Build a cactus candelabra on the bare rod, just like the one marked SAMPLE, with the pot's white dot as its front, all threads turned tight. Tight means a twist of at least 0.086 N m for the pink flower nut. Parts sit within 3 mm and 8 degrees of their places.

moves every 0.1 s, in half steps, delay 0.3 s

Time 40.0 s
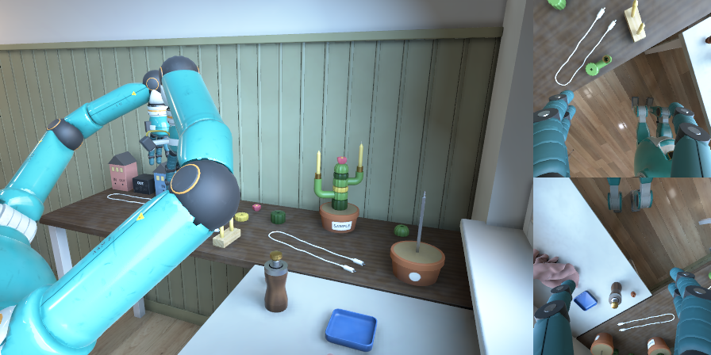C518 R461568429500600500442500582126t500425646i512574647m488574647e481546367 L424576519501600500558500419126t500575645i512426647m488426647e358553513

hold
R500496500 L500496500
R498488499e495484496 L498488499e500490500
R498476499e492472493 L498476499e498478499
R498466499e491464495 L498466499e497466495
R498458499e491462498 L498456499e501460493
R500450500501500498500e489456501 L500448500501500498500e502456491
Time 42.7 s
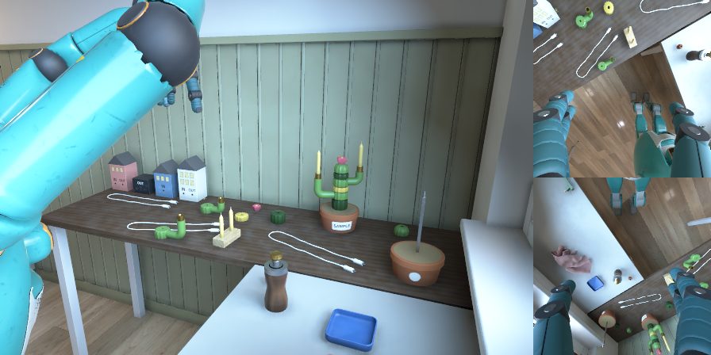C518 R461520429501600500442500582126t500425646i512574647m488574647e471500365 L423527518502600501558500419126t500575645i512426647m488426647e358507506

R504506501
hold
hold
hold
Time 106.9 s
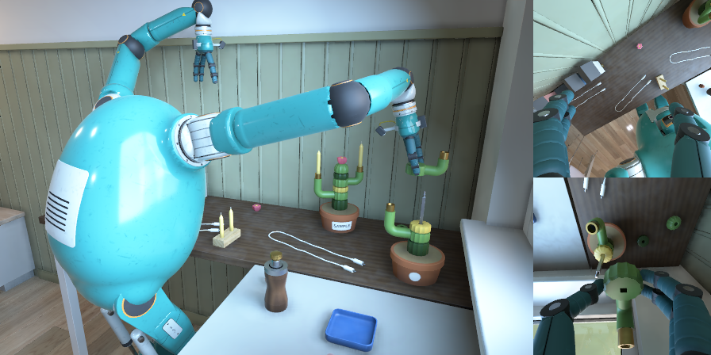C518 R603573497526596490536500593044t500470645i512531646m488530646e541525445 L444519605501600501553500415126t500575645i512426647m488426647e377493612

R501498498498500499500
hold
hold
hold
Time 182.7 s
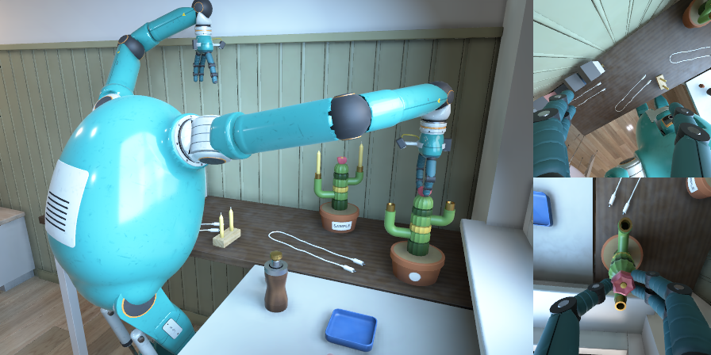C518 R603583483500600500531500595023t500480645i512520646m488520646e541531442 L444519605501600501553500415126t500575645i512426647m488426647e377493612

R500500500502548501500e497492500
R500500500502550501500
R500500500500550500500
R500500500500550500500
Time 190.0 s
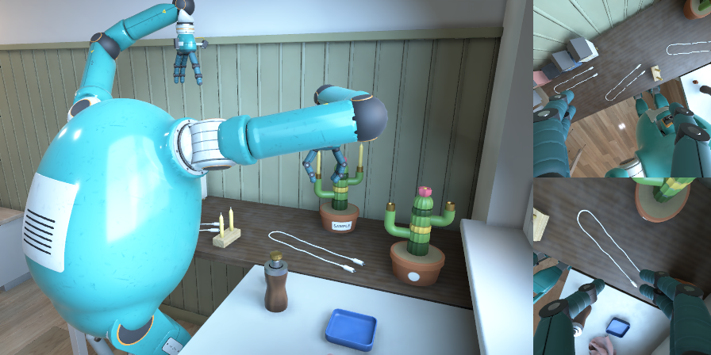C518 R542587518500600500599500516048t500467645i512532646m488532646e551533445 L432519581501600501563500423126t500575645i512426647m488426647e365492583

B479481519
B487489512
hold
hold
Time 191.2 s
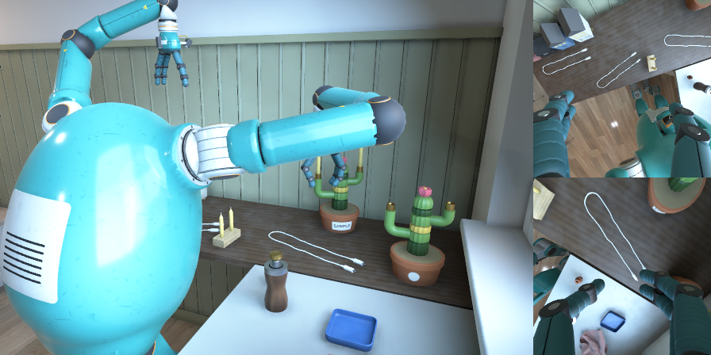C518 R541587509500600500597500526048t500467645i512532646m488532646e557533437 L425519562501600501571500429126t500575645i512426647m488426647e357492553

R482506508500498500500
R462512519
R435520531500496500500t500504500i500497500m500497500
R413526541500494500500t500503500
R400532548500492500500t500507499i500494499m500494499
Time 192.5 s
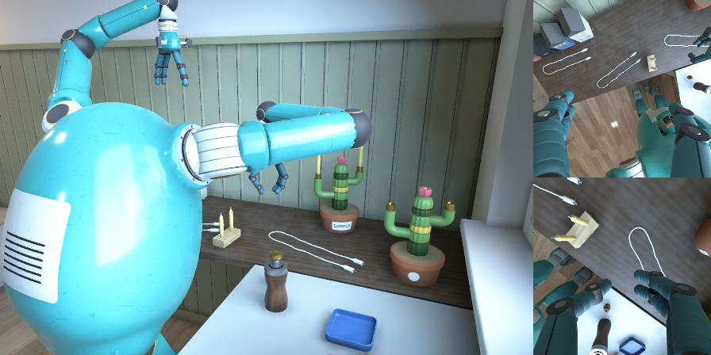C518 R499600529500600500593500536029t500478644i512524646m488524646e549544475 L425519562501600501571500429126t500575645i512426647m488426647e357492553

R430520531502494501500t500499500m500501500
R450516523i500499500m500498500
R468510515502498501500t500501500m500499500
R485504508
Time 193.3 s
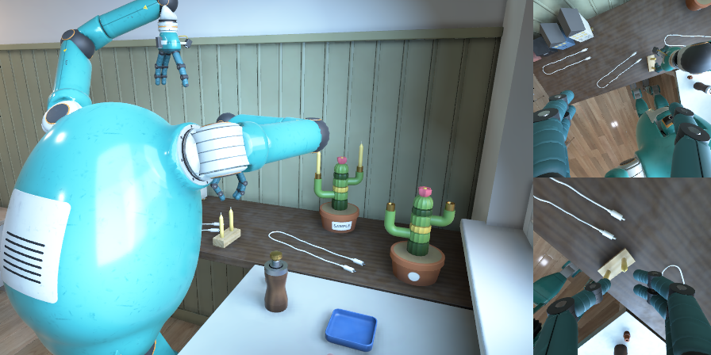C518 R469609543500600500590500543030t500476645i512523647m488523646e530552499 L424519562501600501571500429126t500575645i512426647m488426647e357492553

R502520501e499502502
R503542503
R503556503
R500558503
R499550502
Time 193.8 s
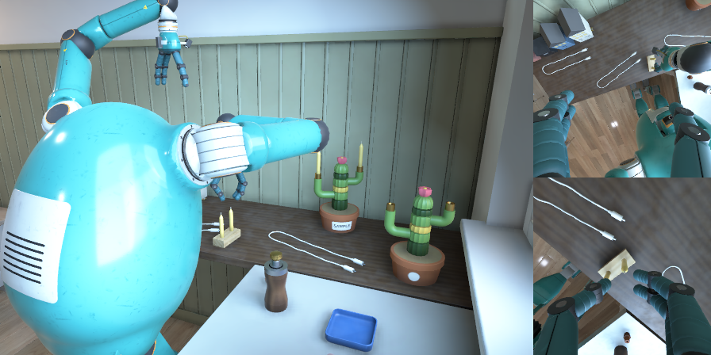C518 R470611543500600500590500543030t500476645i512523647m488523646e530552499 L424519562501600501571500429126t500575645i512426647m488426647e357492553

R500536500
R501518498
R500506500
R500500500
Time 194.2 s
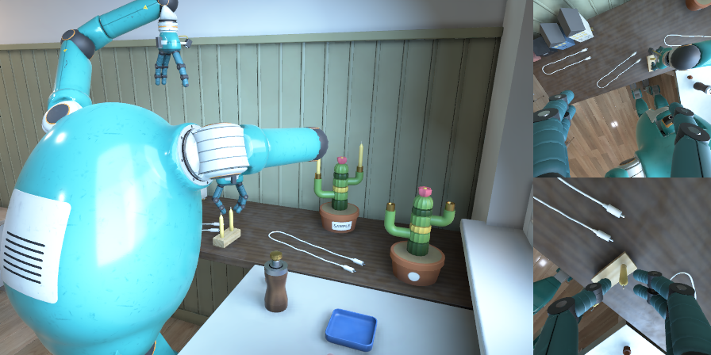C518 R470623544500600500590500543030t500476645i512523647m488523646e529558499 L425519562501600501571500429126t500575645i512426647m488426647e357492553

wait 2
Rt500505500i500495500m500495500
hold
Ri500495500
Rt500505500i500495500m500495500
Rt500504500i500495500m500495500
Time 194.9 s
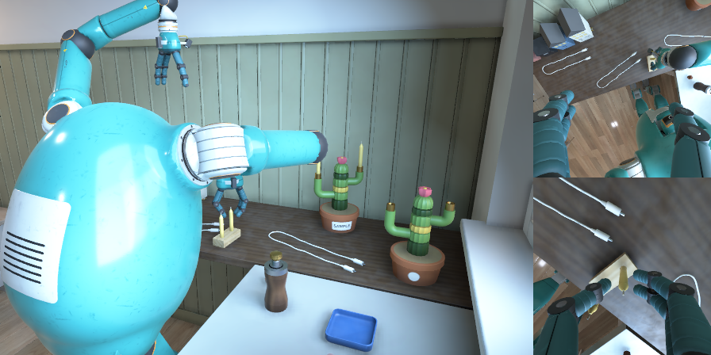C518 R470625543500600500590500543028t500477645i512522647m488523646e529560499 L424519562501600501571500429126t500575645i512426647m488426647e357492553

Rt500504500i500495500m500495500
Rt500505500i500495500m500495500
Ri500495500m500495500
Rt500504500i500495500m500495500
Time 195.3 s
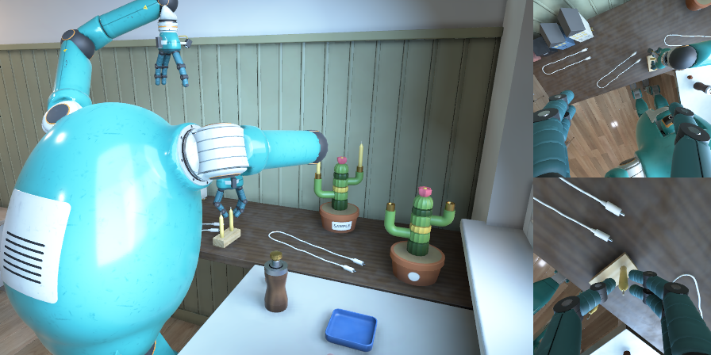C518 R470625543500600500590500543016t500483645i512516647m488517647e529560499 L424519562501600501571500429126t500575645i512426647m488426647e357492553

Rt500505500i500495500m500495500
Rt500502500i500497500m500495500
Rt500499500i500500499m500495500
Rt500502499i500497499m500498499
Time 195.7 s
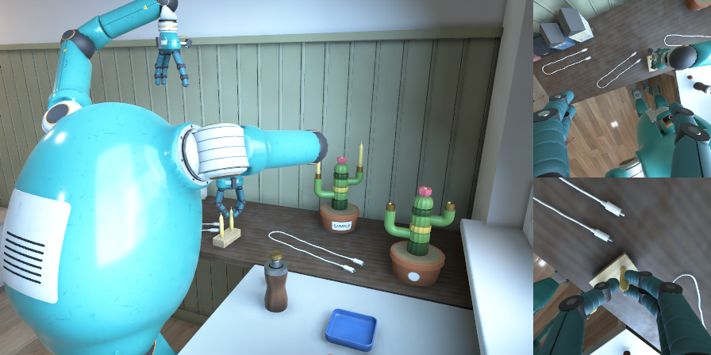C518 R470625543500600500590500543006t500488645i512511647m488511647e529560499 L424519562501600501571500429126t500575645i512426647m488426647e357492553

Rt500505498i500496499
R500498500t500506498i500496499
R500494500
R500488500m500498499
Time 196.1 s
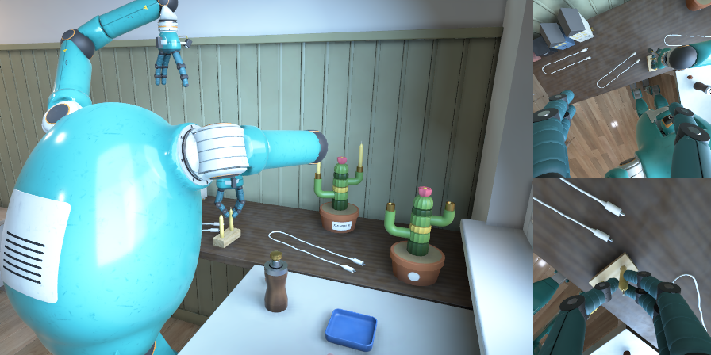C518 R470625543500600500590500543004t500487646i512510647m488508647e529560499 L424519562501600501571500429126t500575645i512426647m488426647e357492553

R500484500m500497499
R500478500
R500474500
R500466500498500499500
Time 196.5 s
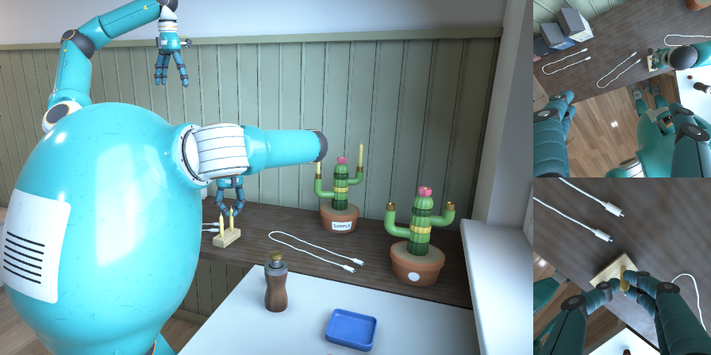C518 R470624543500600500590500543003t500489645i512509647m488509647e529559499 L424519562501600501571500429126t500575645i512426647m488426647e357492553

R500456500
R507438498
R519412490500504500500e518446489
R541400480500510500500e532436472
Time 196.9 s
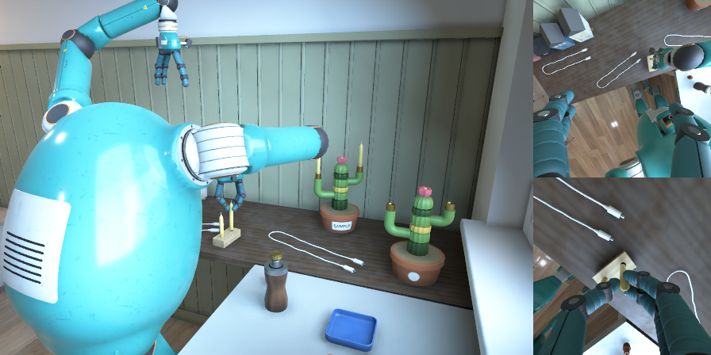C518 R470618543500600500590500543003t500489645i512509647m488509647e530556499 L425519562501600501571500429126t500575645i512426647m488426647e357492553

R565404469500516500500
R585420461500522500500
R601438455498524499500
R607452451498526499500
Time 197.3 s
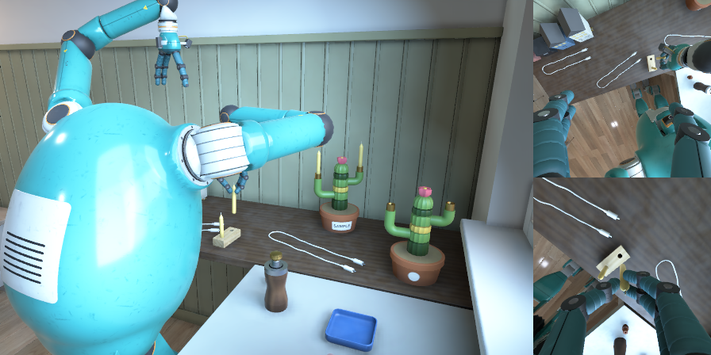C518 R474601541500600500592500540002t500489645i512509647m488509647e534546496 L424519562501600501571500429126t500575645i512426647m488426647e357493553

R610456448498528499500
R610456448498528499500
R612456449498526499500
R610458450500526500500e523470401
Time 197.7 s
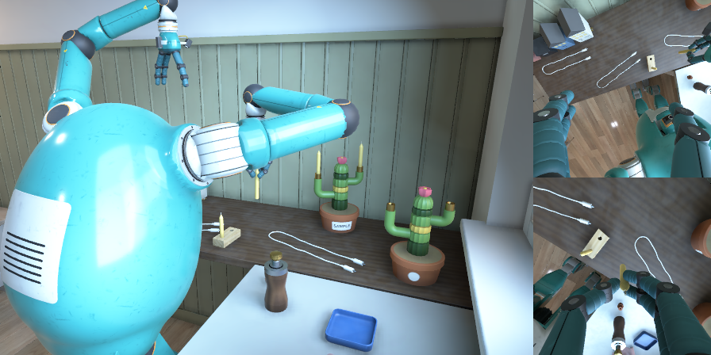C518 R495586532500600501597500523002t500489645i512509647m488509647e546538479 L425519562501600501571500429126t500575645i512426647m488426647e357493553

R610456450500526500500
R610456448498528499500
R610456448498528499500
R612458449498526499500
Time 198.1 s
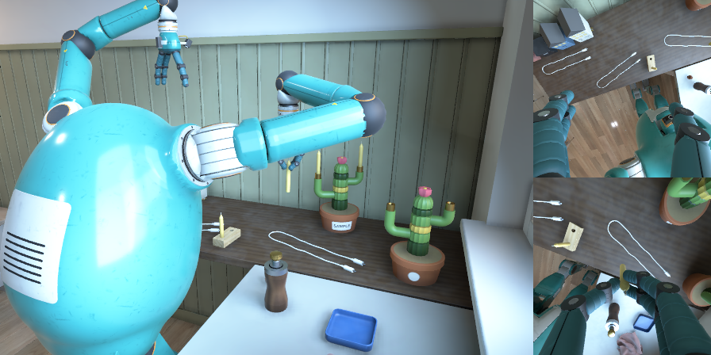C518 R519577521500600501600500503002t500489645i512509647m488509647e554532456 L425519562501600501571500429126t500575645i512426647m488426647e357493553

R612458449498526499500
R609458449498528499500
R609456449498528499500
R610456448500526497500
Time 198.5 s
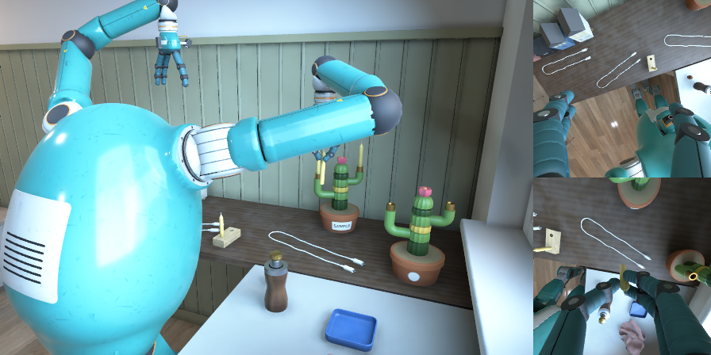C518 R543567509500600500598500483002t500489645i512509647m488509647e556528439 L424519562501600501571500429126t500575645i512426647m488426647e357493553

R610456448500526497500e495486482
R610456450501526498500e495486493
R610456450501528498500e499490510
R609460449498528499500e496480520
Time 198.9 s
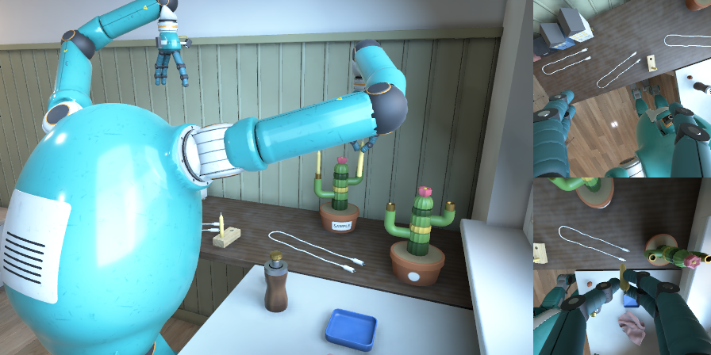C518 R567558498500600500593500463002t500489645i512509647m488509647e555526430 L424519562501600501571500429126t500575645i512426647m488426647e357493553

R609460452497526497500e491464535
R605476454498528496500e491468540
R599510454498536496500
R581544462498536499500
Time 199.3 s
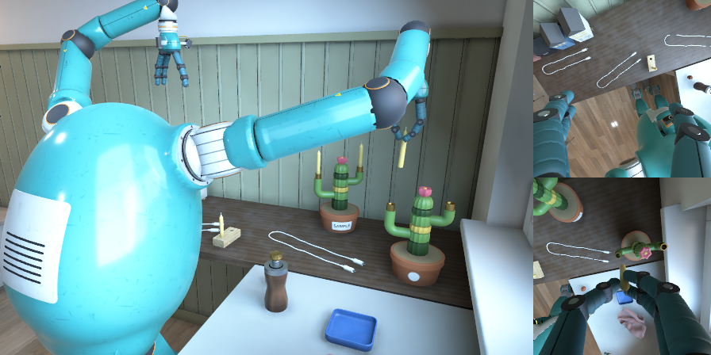C518 R590548487499600501583501445002t500489645i512509647m488509647e554523431 L425519562500600501571500429126t500575645i512426647m488426647e357492553

R550566480500528497500
R522568493498520496500
R507552498500514497500
R502532501501508498500
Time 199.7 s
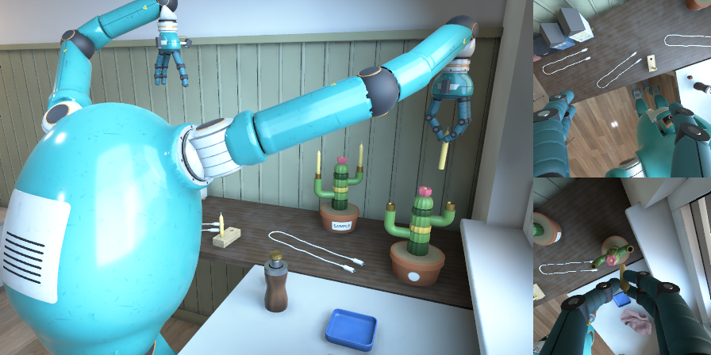C518 R610549477499600501567501426002t500489645i512509647m488509647e553520440 L424519562501600501571500429126t500575645i512426647m488426647e357492553

hold
R500504500
hold
hold
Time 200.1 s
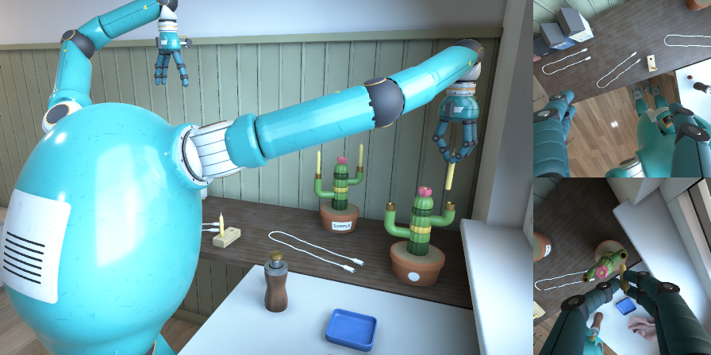C518 R614561476501600500559500419002t500489645i512509647m488509647e554524436 L424519562501600501571500429126t500575645i512426647m488426647e357492553

hold
R502502501
R503504503
R505508504498500499500
R507510504
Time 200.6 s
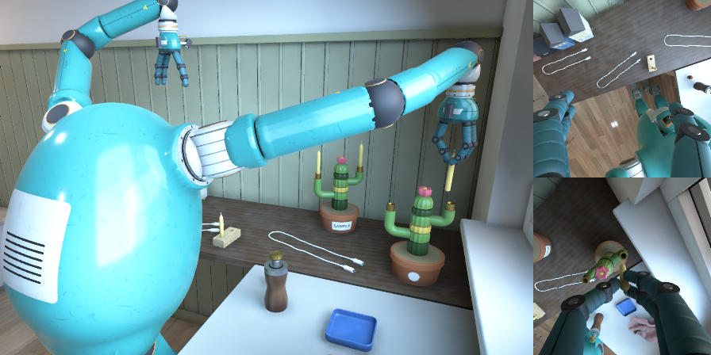C518 R614561476501600500559500419002t500489645i512509647m488509647e555524435 L424519562501600501571500429126t500575645i512426647m488426647e357492553

R507510504
R507508504498500499500
R505508504
R505510504500500497500
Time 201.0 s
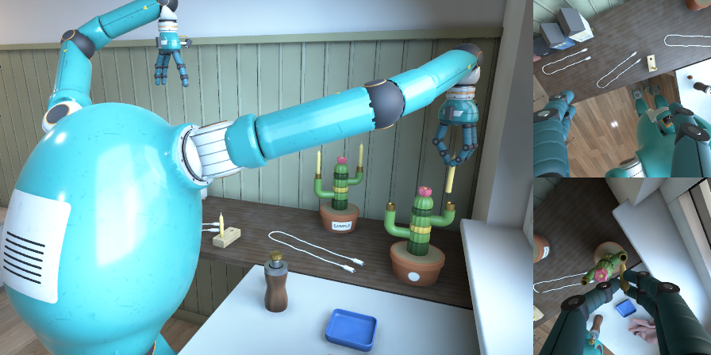C518 R615563477501600500559499419002t500489645i512509647m488509647e555525436 L424519562501600501571500429126t500575645i512426647m488426647e357492553

R506510502
R506508502
R505510504
R503510503498500499500
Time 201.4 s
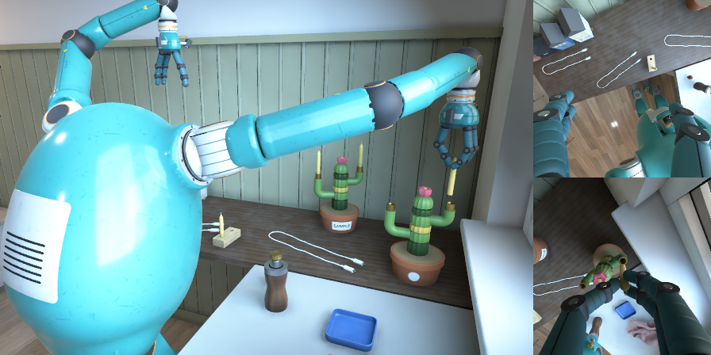C518 R616565478502600499559498419002t500489645i512509647m488509647e555526438 L424519562501600501571500429126t500575645i512426647m488426647e357492553

R502510501
R501510498
R501510498
R500510500
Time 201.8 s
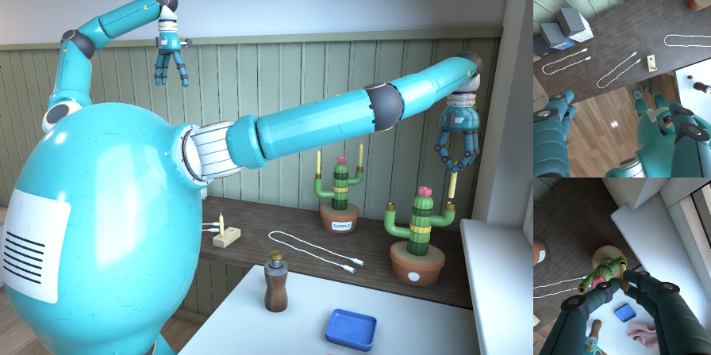C518 R617567478503600499559497419002t500489645i512509647m488509647e555526438 L425519562501600501571500429126t500575645i512426647m488426647e357492553

R499510502
R500510500
R501510498
R500512500
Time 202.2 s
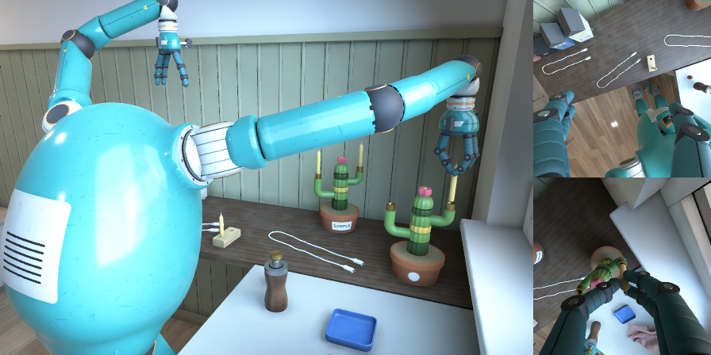C518 R617569478504600499559497419002t500489645i512509647m488509647e555527438 L425519562501600501571500429126t500575645i512426647m488426647e357492553

R500510500
R500510500
R498510499
R498510499
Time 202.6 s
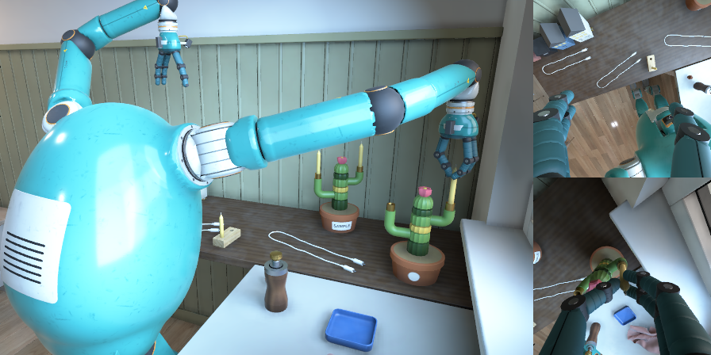C518 R617571478504600498559497419002t500489645i512509647m488509647e556528437 L424519562501600501571500429126t500575645i512426647m488426647e357492553

hold
hold
hold
Rt500503499m500498499
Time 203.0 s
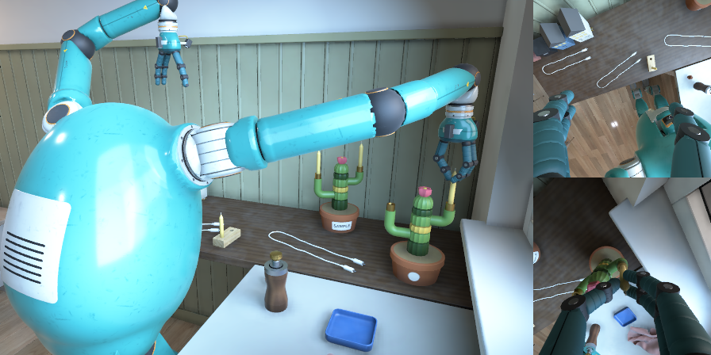C518 R617574478504600499559497419002t500489645i512509647m488509647e556529436 L424519562501600501571500429126t500575645i512426647m488426647e357492553

Rt500498499i500502499m500503499
Rt500491500i500509500m500510500
Rt500488500i500512500m500513500
Ri500512500m500512501
Ri500507500m500507500
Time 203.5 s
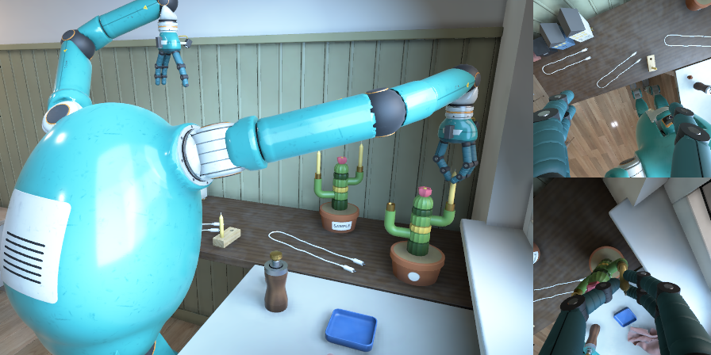C518 R617574478504600499559497419005t500488645i512510647m488510646e556529436 L424519562501600501571500429126t500575645i512426647m488426647e357492553

Rm500502500
hold
hold
hold
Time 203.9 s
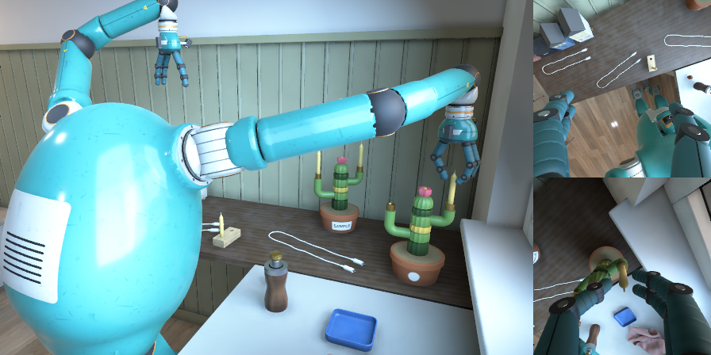C518 R617574478504600499559497419028t500477645i512522647m488522647e556529436 L424519562501600501571500429126t500575645i512426647m488426647e357492553

R500478500
R497452503500498500500
R486422507500488500500
R474402509500478500500e490460515
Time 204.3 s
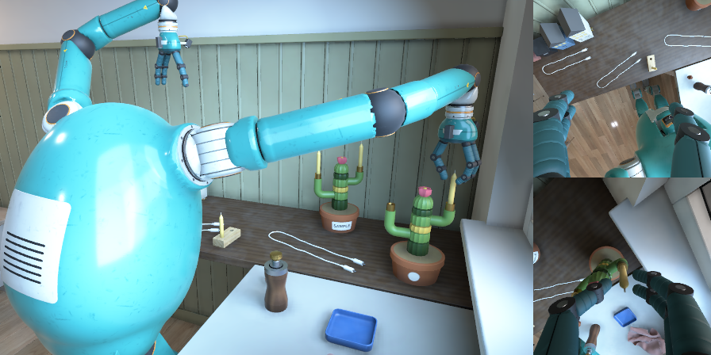C518 R617573478504600498559497419028t500477645i512522647m488522647e556529436 L425519562501600501571500429126t500575645i512426647m488426647e357492553

R454394516500462500500
R435398523499446502500
R428410524499440502500e488462495
R428422527500438500500e484450491
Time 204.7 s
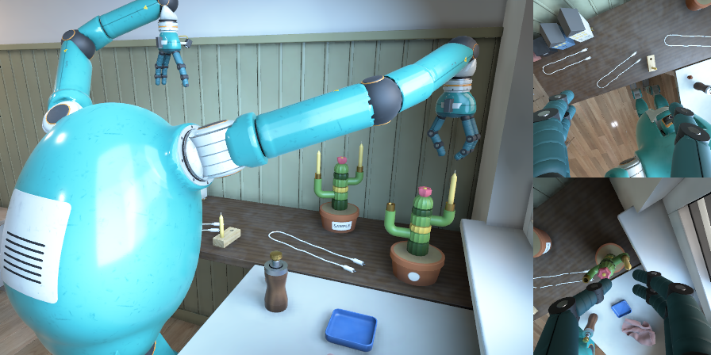C518 R613555480504600500568497427028t500477645i512522647m488522647e554523439 L425519562500600501571500429126t500575645i512426647m488426647e357492553

R424430529500436500500e478446486
R417438528499432502500e475446486
R413450530499428502500e478456486
R410468533500426503500e485474487
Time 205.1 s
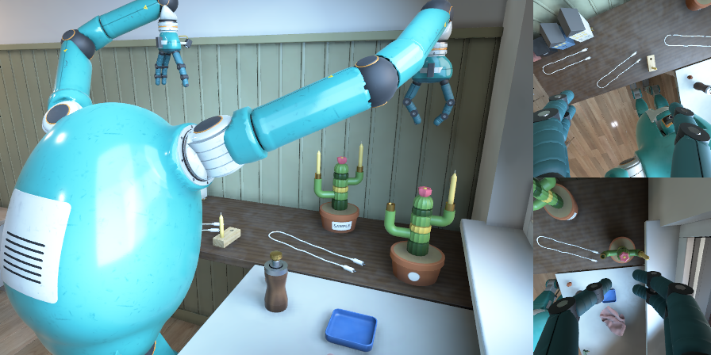C518 R598537485504600501593497464028t500477645i512522647m488522647e551514437 L425519562500600501571500429126t500575645i512426647m488426647e357492553

R410490533500426503500e492488485
R408510531499426502500
R407528533499428502500
R406548534500428503500
